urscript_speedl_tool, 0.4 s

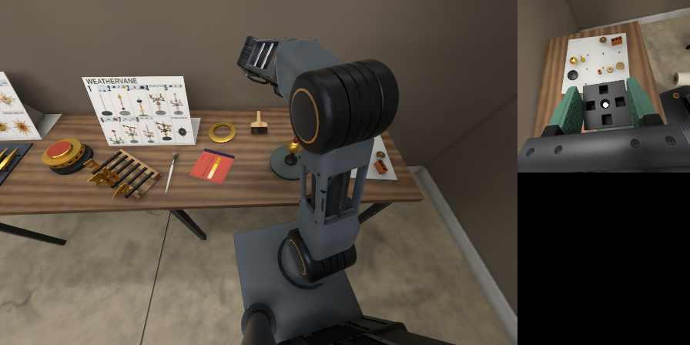R 147 349 506, 85 53 3, 4 0 -100, 56. Base. Camera 717, 0 84 54, 100 0 0

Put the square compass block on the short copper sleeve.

speedl(in_tool([-0.170, -0.004, 0.107, 0.00, 0.00, 0.00]), a=5)
rq_move(131)
set_base([0.000, 0.000, 0.000])
